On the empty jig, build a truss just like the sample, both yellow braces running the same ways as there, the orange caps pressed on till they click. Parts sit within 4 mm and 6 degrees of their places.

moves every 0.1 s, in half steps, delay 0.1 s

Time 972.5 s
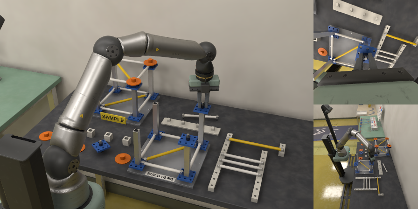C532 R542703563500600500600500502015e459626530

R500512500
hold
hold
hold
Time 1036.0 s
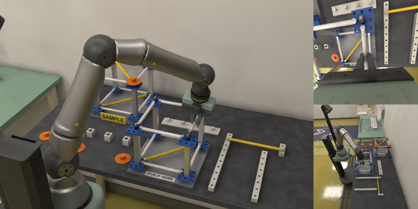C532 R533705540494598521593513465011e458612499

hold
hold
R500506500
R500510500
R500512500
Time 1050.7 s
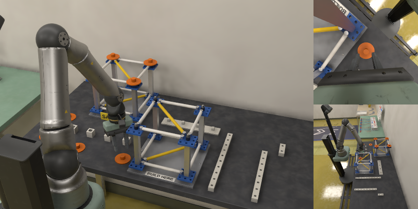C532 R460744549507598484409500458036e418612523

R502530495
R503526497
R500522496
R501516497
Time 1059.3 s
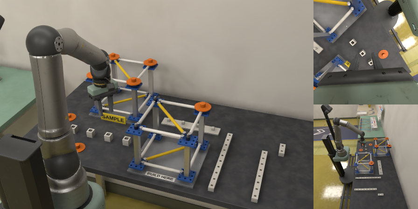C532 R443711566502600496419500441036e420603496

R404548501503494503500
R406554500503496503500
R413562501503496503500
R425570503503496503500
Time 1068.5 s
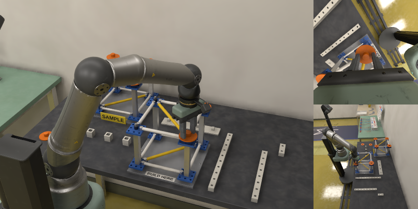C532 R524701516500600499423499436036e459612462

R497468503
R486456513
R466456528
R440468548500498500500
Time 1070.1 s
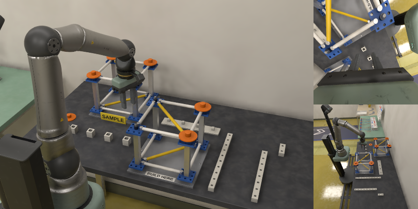C532 R467699563500600499430499429036e419603495

R417520569500494500500
R416522568502496499500
R416522568503496501500
R418520567501494502500
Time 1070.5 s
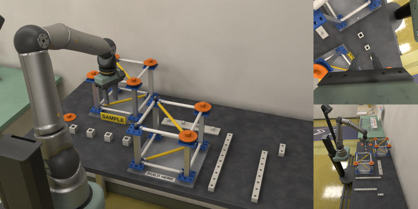C532 R448703578500600499433500426036e408607506

R417522569500494500500
R416524568502494499500
R416526568
R418528567501496502500e451538548
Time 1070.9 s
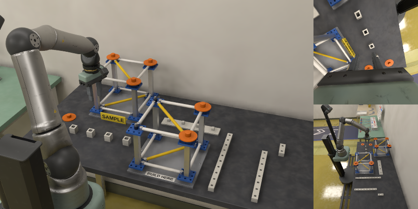C532 R429709593501600500436500423036e397613516

R418530567501494502500
R418534567501494502500
R420538566501496502500
R423544564502496499500
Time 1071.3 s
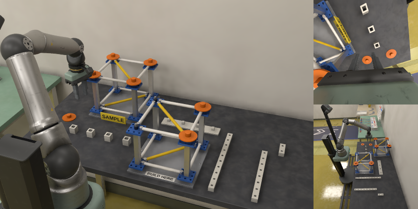C532 R411716608500600499439499421036e387622527

R426550561502496499500
R431560557
R441570550501498502500
R459576536
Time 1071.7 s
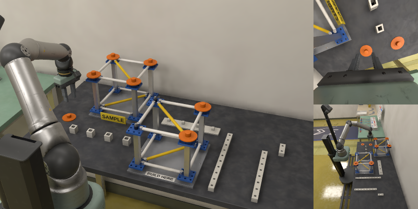C532 R395728621500600499441499419036e379634538

R478570520502498499500
R492550508e487528515
R499530503e492516508
R502514499e497506503
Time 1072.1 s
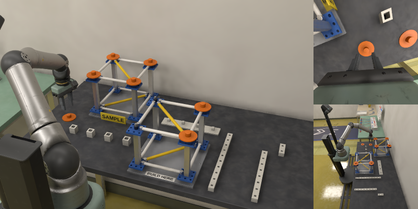C532 R390742625501600499442500419036e375644545

hold
hold
hold
R499508498
R499518498501500502500
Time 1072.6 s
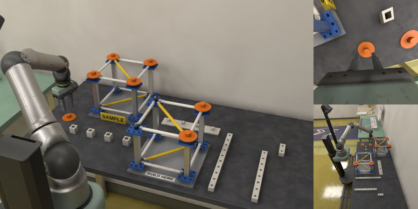C532 R390743625500600500442500419036e375645545

R497526499
R499530498
R500530500
R500528500
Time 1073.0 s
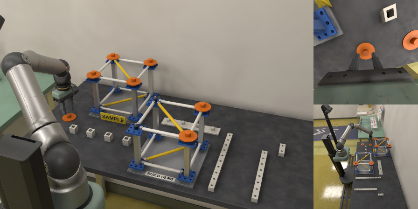C532 R390748625500600500442500419036e375646547

R500522500
R500516500
R500510500
hold
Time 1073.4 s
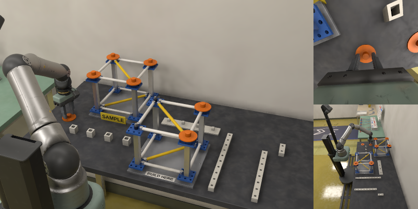C532 R390753625500600500442500419036e375649548

hold
R500500500500500500464
hold
hold
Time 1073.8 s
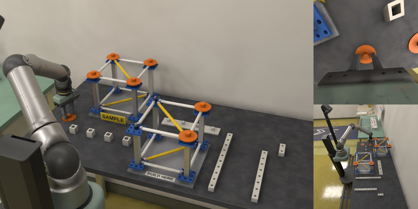C532 R390754625500600500442500419022e375649548

hold
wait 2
R500486500
R501470497
R513448485
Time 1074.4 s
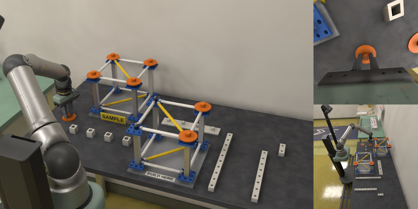C532 R390752625500600500442500419021e375648548

R527432471
R545430454
R559436441e522436451
R565442434e525438448
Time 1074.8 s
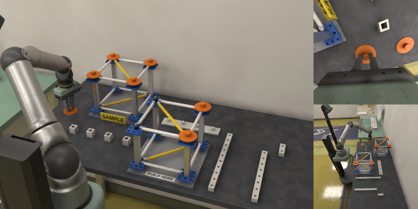C532 R396739619499600501442500419021e378637541

R565446430e531438447
R569450428e535442445
R571452427
R571456427
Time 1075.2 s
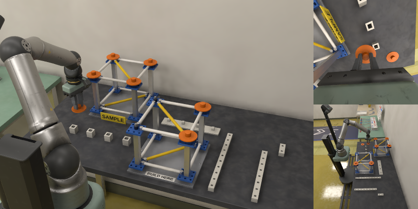C532 R410727603499600501442500419021e385623529

R571458427
R573458427
R572458425
R572460425
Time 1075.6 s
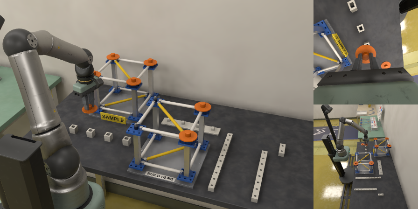C532 R426717587499600501442500419021e396612515

R573460427
R570462430
R564464432
R561468436
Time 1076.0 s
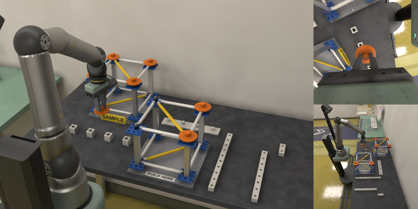C532 R442708571499600501442500419021e412604498

R561470440e634502402
R563468440500500500500e605514406
R566464432e578520404
R572466425e558524404
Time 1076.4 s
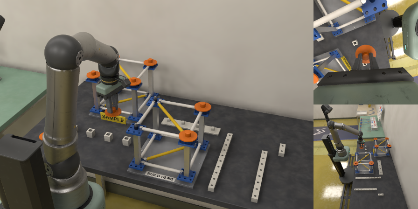C532 R455701557499600501442500419021e440604476

R574468424e541528410
R569472428e528528420
R560480438e516522438
R547494453e508514459
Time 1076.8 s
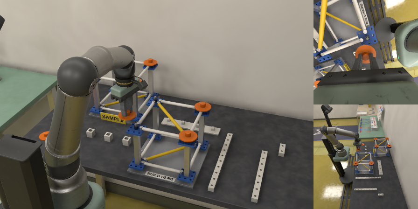C532 R471694540499600501442500419021e450610455

R525510473e504506483
R509518490e501502497
R502512499
hold
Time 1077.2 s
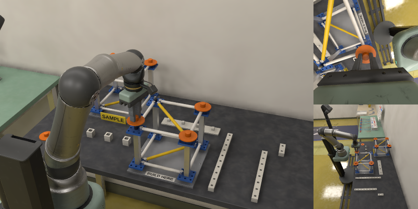C532 R478695533499600500442500419021e452613450

hold
R498502501
R498508501
R500512500
R499516498
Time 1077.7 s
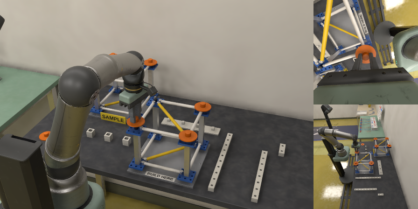C532 R477697533499600500442500419021e451612450

R497516499
R498514501
R501512502
R500510500
